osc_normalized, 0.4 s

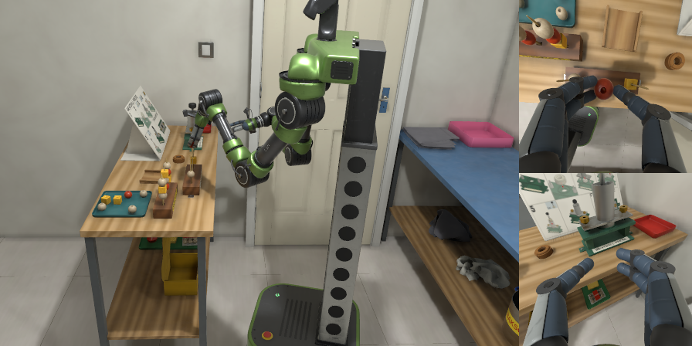R 503 -555 121, 93 -14 -34, -15 -99 0, 32, tips 0 -26 146, 12 24 147, -12 24 147. L 561 -140 193, 34 9 -93, 25 -97 0, 22, tips 0 19 145, 12 -20 146, -12 -20 147. Base. Camera -45 1581 904, 16 -89 -42, -98 -20 4

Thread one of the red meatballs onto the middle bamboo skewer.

[0.000, 0.000, 0.000, 0.000, 0.000, 0.000, 0.49, 0.000, 0.000, 0.000, 0.000, 0.000, 0.000, 0.000, 0.000, 0.000, 0.004, 0.001, -0.240, 0.000, 0.000, 0.000, 0.89, 0.000, 0.000, 0.000, 0.000, 0.000, 0.000, 0.000, 0.000, 0.000, 0.000, 0.000, 0.000]
